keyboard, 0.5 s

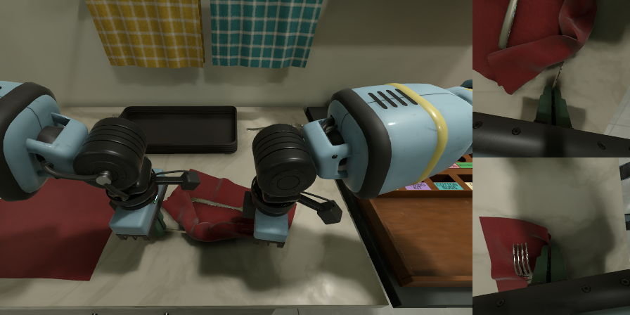R 56 391 180, -1 100 0, -14 0 -99, 3. L -155 387 187, 0 100 0, -3 0 -100, 2. Base. Head 0 45. Camera 1207, 0 71 71, 100 0 0

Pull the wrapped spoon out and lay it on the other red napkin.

L> a13 r1
